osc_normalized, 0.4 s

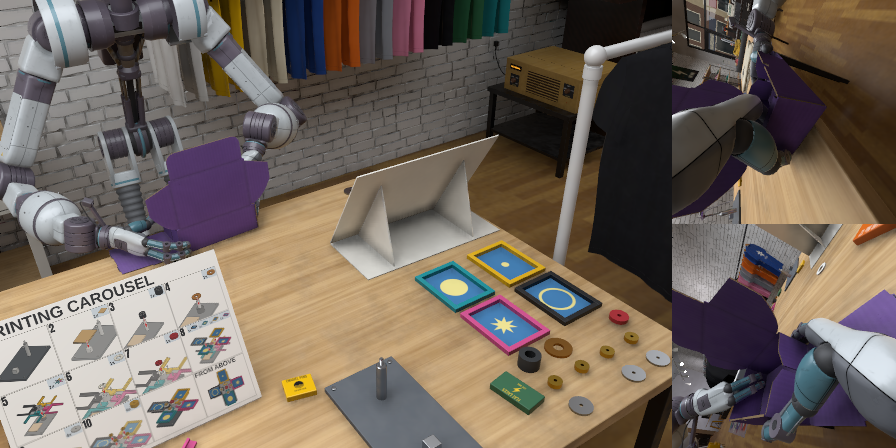R 628 -106 44, -4 100 0, 98 4 -20, 119, tips 20 -23 144, 29 144 143, 7 148 142. L 660 103 34, 60 4 -80, -2 100 4, 4, tips 21 -49 152, 29 -73 153, 6 -73 153. Base. Camera 2092 -444 907, -74 43 -52, 52 85 -4

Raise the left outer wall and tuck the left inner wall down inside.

[0.000, 0.000, 0.000, 0.000, 0.000, 0.000, -1.00, 0.000, 0.000, 0.000, 0.006, 0.002, -0.001, 0.000, 0.000, 0.000, -0.001, 0.000, -0.003, -0.010, -0.056, -0.002, 1.00, -0.008, -0.005, -0.005, 0.004, 0.011, 0.001, -0.002, 0.007, 0.001, 0.000, 0.000, 0.000]
